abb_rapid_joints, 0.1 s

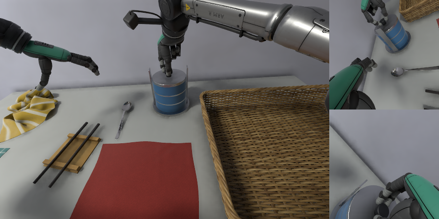R joints 119 -13 -90 43 -95 65 -152, 637 196 153, 0 0 -100, 85 52 0, 19, tips 15 28 124, 25 60 126, 6 64 125, -10 43 56, -22 42 51. L joints -24 89 60 90 114 -83 -40, 481 466 161, 0 1 -100, -73 68 1, 96, tips 15 36 106, 21 -130 107, 4 -130 108, -12 -130 105, -30 -123 86. Torso joints 144. Base. Head 20 26. Camera 201 31 369, 70 31 -64, 33 -94 -9
T_ROB_R: MoveAbsJ [119.1,-13.1,-89.8,42.8,-95.1,64.7,-152.3], vmax, fine, tool0;
T_ROB_R: g_MoveTo 18.8;
T_ROB_R: Set_thumb [15.4,28.0,124.4];
T_ROB_R: Set_index [24.6,59.5,125.6];
T_ROB_R: Set_middle [6.2,64.2,125.3];
T_ROB_R: Set_ring [-9.8,43.2,55.8];
T_ROB_R: Set_little [-22.1,42.1,50.8];
T_ROB_L: MoveAbsJ [-24.0,89.5,60.4,90.0,113.7,-83.4,-40.2], vmax, fine, tool0;
T_ROB_L: g_MoveTo 96.0;
T_ROB_L: Set_thumb [14.8,36.1,106.4];
T_ROB_L: Set_index [21.3,-129.8,107.1];
T_ROB_L: Set_middle [3.8,-130.3,108.0];
T_ROB_L: Set_ring [-12.5,-130.5,104.7];
T_ROB_L: Set_little [-29.8,-122.6,86.4];
Set_torso [143.7];
Set_base [0.0,0.0,0.0];
Set_head [20.0,25.9];

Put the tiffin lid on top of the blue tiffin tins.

T_ROB_R: MoveAbsJ [119.2,-13.0,-89.7,42.9,-94.9,64.9,-152.3], vmax, fine, tool0;
T_ROB_R: g_MoveTo 20.7;
T_ROB_R: Set_thumb [15.4,26.5,124.3];
T_ROB_R: Set_index [24.2,60.1,125.2];
T_ROB_R: Set_middle [6.2,65.8,125.3];
T_ROB_R: Set_ring [-9.9,42.5,56.0];
T_ROB_R: Set_little [-21.6,41.7,50.7];
T_ROB_L: Set_thumb [15.6,36.0,106.9];
T_ROB_L: Set_index [21.0,-129.8,107.1];
T_ROB_L: Set_ring [-12.5,-130.6,104.6];
T_ROB_L: Set_little [-30.5,-124.8,83.0];
Set_head [20.0,26.0];
